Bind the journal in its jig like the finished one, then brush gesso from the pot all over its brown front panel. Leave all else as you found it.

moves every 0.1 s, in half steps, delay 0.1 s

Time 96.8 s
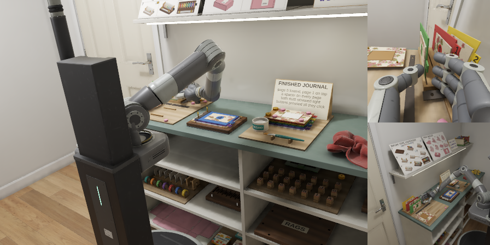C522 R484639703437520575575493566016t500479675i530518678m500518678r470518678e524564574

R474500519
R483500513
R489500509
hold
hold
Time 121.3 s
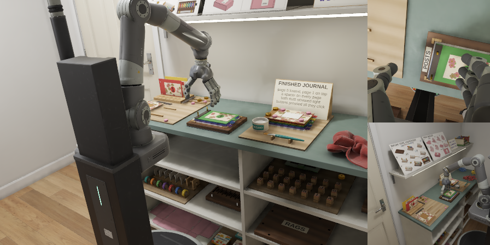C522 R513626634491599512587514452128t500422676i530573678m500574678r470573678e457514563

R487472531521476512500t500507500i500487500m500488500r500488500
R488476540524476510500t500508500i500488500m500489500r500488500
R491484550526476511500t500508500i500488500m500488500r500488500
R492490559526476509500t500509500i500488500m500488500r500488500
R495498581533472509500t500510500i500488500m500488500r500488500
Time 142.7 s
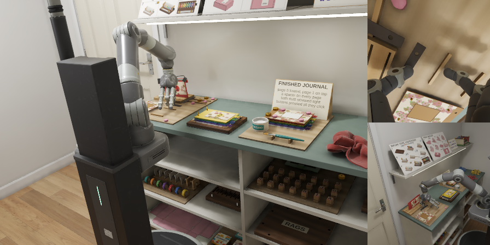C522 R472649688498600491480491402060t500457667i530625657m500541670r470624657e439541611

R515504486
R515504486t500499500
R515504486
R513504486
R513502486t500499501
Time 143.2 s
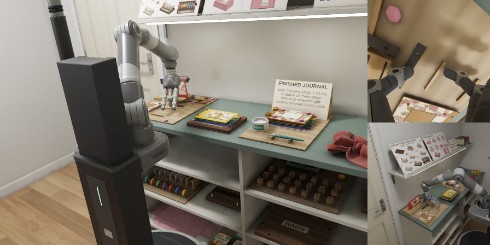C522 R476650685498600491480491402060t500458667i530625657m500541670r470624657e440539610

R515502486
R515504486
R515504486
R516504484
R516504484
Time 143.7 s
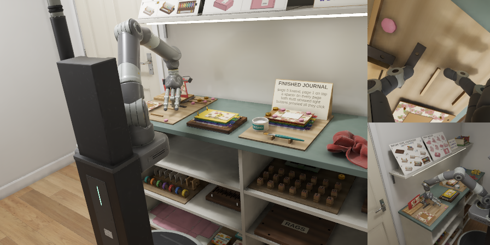C522 R479649682498600491480491402060t500457667i530625657m500541670r470624657e441538608

R515504486
R513504488
R510502491t500500501
R504500495
R501492498
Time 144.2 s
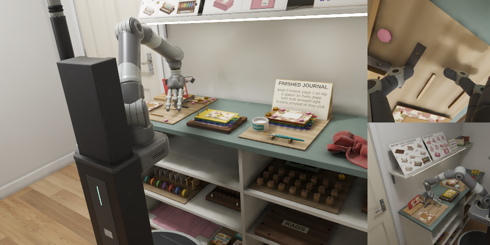C522 R483649679498600491480491402060t500458667i530625657m500541670r470624657e443536607

R500482500
R500484500
R500494500
hold
hold
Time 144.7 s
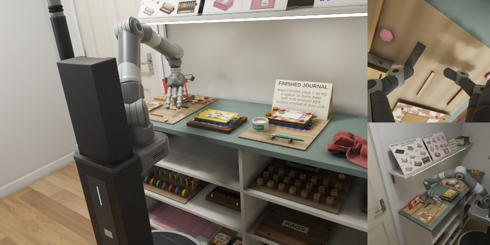C522 R482647679498600490480490403060t500457668i530625657m500541670r470624657e443536606

R505500504501512498500t500502497m500496494
R509500511503524497500t500512490m500488490
R513500517506534496500m500489492
R517498519508544494500m500490496
R517498519510544497500m500494499
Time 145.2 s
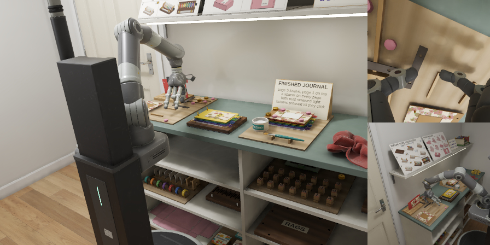C522 R485647682499600494460494409039t500468659i530625657m500530661r470624657e442537607

R515498518510540497500t500502500m500495500
R512498515505530498500t500502501m500495500
R507498511503518499500t500503501m500496500
R505500504503510499500t500507501e490504505
R502500501503506499500t500507498i500498502m500494497r500498502
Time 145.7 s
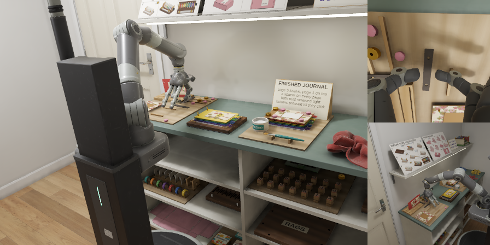C522 R488646686500600499435499424027t500472658i530625657m500522660r470624657e440539609

R500500500t500502500i500499500m500499500r500501500
Rt500502498i500498502m500493497r500499502
Rt500508496i500494505m500486493r500493506
Rt500501501i500501499m500503501r500499500
R500504500r500503497e494506504
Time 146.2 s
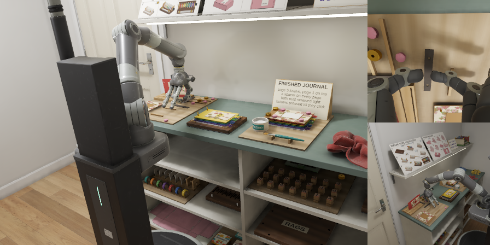C522 R488646686500600500434500425008t500479655i530621660m500511655r470619662e439539609

R500520500i500504496r500507494e487516512
R499538497m500504502e483522519
R501536498r500505496e488518517
R500526500r500502498e496512511
R501514498e500506506
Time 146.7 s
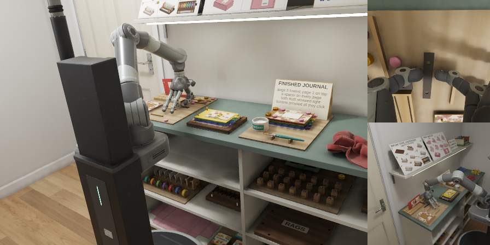C522 R488653686500600500434500425021t500477658i530624657m500521660r470624657e436543613

hold
hold
Rt500504500m500496500
Rt500505500m500495500
hold
R500502500t500504500m500496500
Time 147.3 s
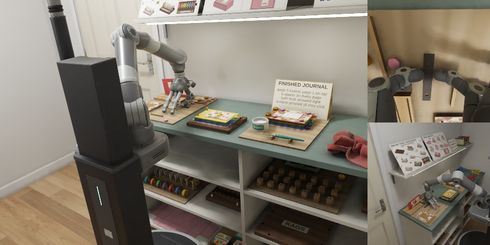C522 R488654686500600500434500425015t500480658i530624657m500518660r470625657e435543613

Rt500499500m500499500
R500502500499500502500t500500499i500498502m500497498r500497503
Rt500501499i500495505m500495498r500493506
Rt500502499i500493506r500493506
Ri500492506r500492506
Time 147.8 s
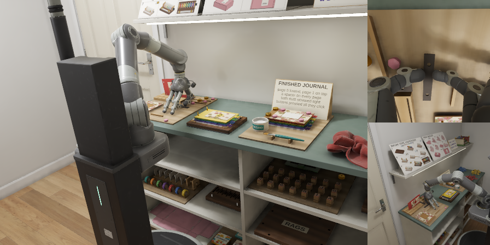C522 R488654686500600500434500425013t500481657i530622659m500517660r470621661e436543613

Ri500492506m500495498r500492506
Rt500503499i500492506r500492506
hold
R502496501i500492506r500492506
R502486501
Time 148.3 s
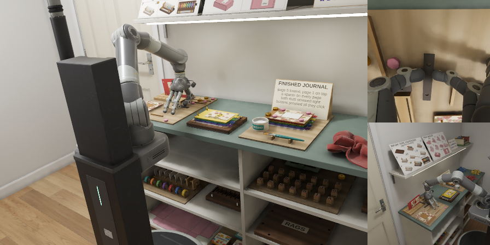C522 R488654686499600499434498425013t500480658i530616664m500516660r470617664e436543614

R502476501i500492505r500492505
R501470498503496497500i500492505r500495503
R506464489501488498500i500493504r500496502
R512460477499480497500i500494503r500495503
R522462461497464497500
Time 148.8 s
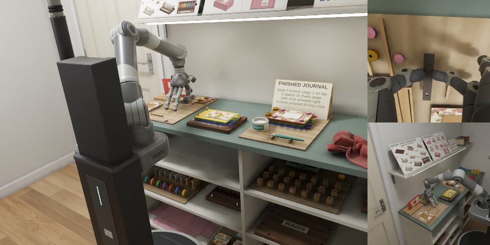C522 R489646684500600500439500421013t500480658i530604672m500516660r470606671e436540610

R529466447495450496500i500497501r500496502
R534472438493442495500
R536476432491436495500
R538482428489436494500r500498501
R540490427489436496500
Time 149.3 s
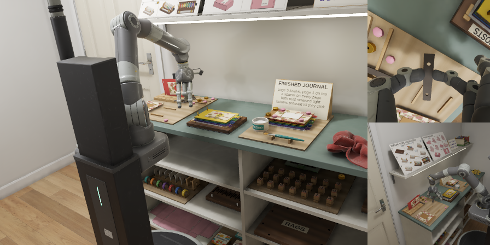C522 R498638668506600496487497401013t500480658i530600673m500516660r470601673e441529599

R541496425488436498500
R541498425488436498500
R541498423487436500500
R541500425485436499500
R536500432485442499500
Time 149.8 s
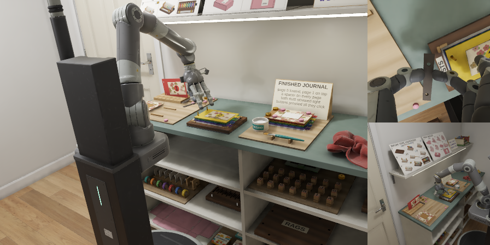C522 R510637647512599491548486413013t500480658i530600673m500516660r470600674e447522586

R531500441487450500500
R523500457491462501500
R516500472494476500500
R510500484496488499500
R503500491498494499500
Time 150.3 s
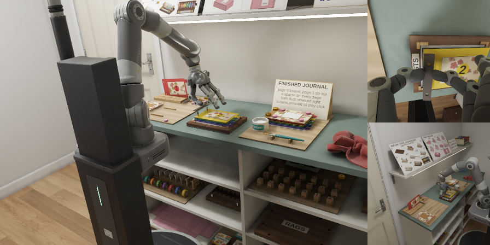C522 R517637634516598488576480438013t500480658i530600673m500516660r470600674e450518579

R501500496498498499500
hold
hold
R502506501
R502512501501500503500
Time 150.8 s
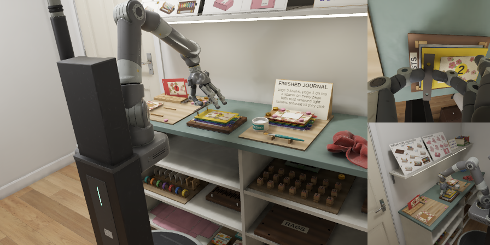C522 R517637633517598487577479440013t500480658i530600673m500516660r470600674e450518578

R500514500
R500512500
R500514500
R500516500
R500518500
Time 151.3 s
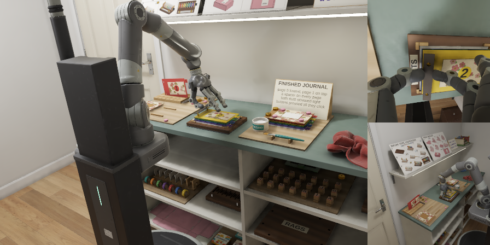C522 R517641633516598488577480440013t500480658i530600673m500516660r470600674e451519580

R500520500
R500514500
hold
hold
hold
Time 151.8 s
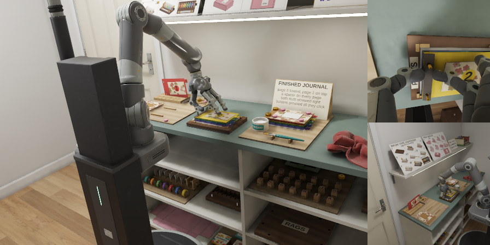C522 R517645633516598488577480440013t500480658i530600673m500516660r470600674e452520583

Rt500502499m500497499
Rt500501500m500499500
Rt500499500m500501500
Rt500497500m500502500
Rt500496500m500504500
Rt500494500i500509495m500506500r500509495
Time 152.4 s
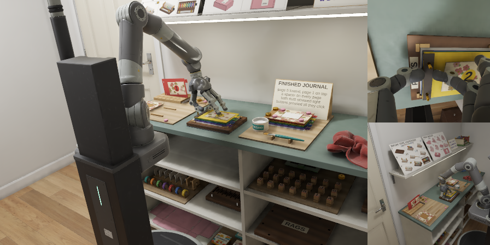C522 R517645633516598488577480440014t500480658i530600673m500517660r470600674e452520583

Rt500496500i500517490r500516490
Ri500518488r500516490
Ri500514490r500515489
Ri500509493r500510492
R500498500
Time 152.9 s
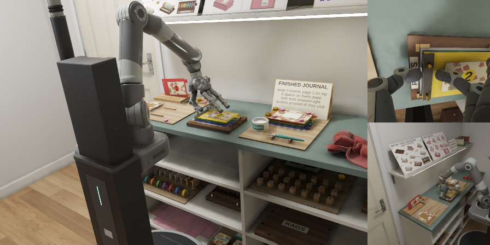C522 R517645633516598488577480440025t500475658i530619662m500523660r470618663e452520583

R500486500501500503500i500503498r500503497
R500474500502500505500r500502498
R503466499509500511500
R503464497515500518500
R503470497515502518500i500502498
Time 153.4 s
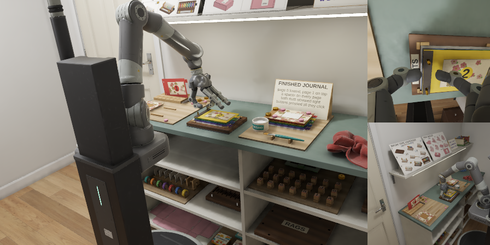C522 R517640634511599491578486439025t500474658i530623658m500523660r470624657e453518579

R503478499512500515500i500502498
R500488500507500509500
hold
Ri500503497
hold
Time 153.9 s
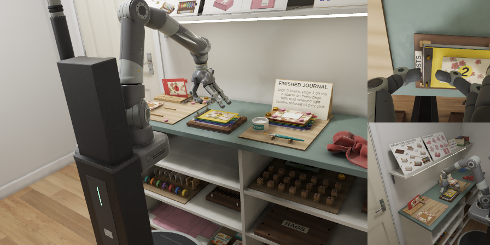C522 R517634633500600500579500438025t500474658i530623659m500523660r470624657e455517573

Rm500501500
Rt500493508i500498502m500508508r500496504
Rt500475518i500490508m500529518r500485511
Rt500450519i500478514m500551518r500474517
Rt500447511i500472516m500555508r500474515
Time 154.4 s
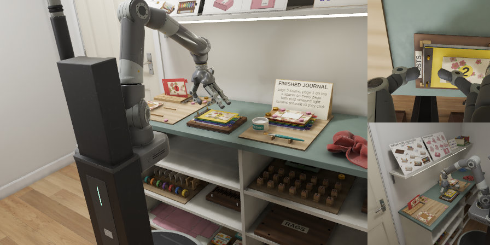C522 R517635633500600500579500438045t500466667i530619662m500534670r470619662e455517573

Rt500457501i500479511m500537500r500481510
hold
Rt500489497m500506499
Rr500498501
R499498502t500503499i500495500m500496500r500495500
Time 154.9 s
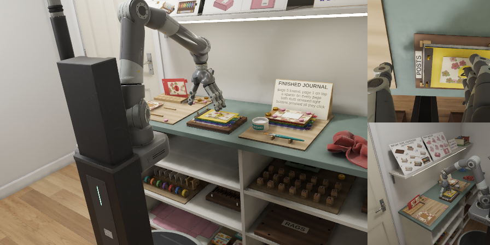C522 R517635633500600500579500438152t500409677i530592678m500589678r470592678e455517574

R499488508503496503500t500511500i500487500m500488500r500487500
R499478516506490506500t500511500m500489500r500488500
R495478532515480512500t500510499i500490499m500490499r500489499
R493484551524470515500t500508499i500489499m500490499r500489499
R490492566532462517500t500506500i500488500m500489500r500488500
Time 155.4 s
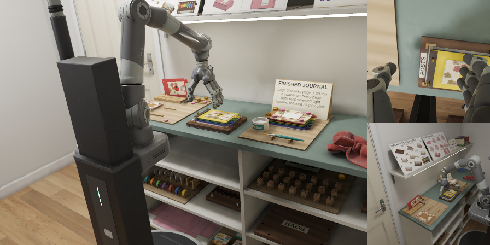C522 R517631638495600506583508445134t500420677i530577678m500577678r470577678e457516573

R488496576540456520500t500506500i500488500m500488500r500487500
R487500580544456520500t500507499i500487500m500488500r500487500
R487502580547458516500t500508499i500488500m500488500r500487500
R486502582551458511500t500509499i500488500m500488500r500487500
R488504583554460508500t500509500i500488500m500488500r500487500
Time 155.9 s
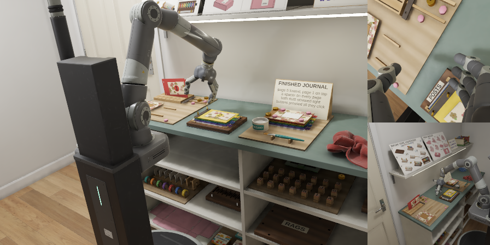C522 R512630659470589534593535490105t500430676i530558678m500559678r470557678e467521578

R486504582555464506500t500510500i500488500m500488500r500488500
R486504582557466505500t500511500i500488500m500488500r500488500
R486506582560470504500t500512500i500488500m500488500r500488500
R486506582561474502500t500511500i500488500m500488500r500488500
R484506583561476500500t500512500i500488500m500488500r500488500
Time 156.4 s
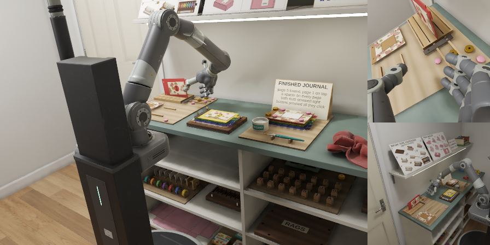C522 R508630683449562560586531541073t500444676i530540678m500541678r470538678e484531585

R484508581562480498500t500512500i500488500m500488500r500489500
R487510574556486496500t500512500i500488500m500488500r500489500
R489512562548490496500t500512500i500494500m500490500r500496500
R491516544537494498500t500512500i500495500m500495500r500495500
R491520531523498500500t500512500i500496500m500497500
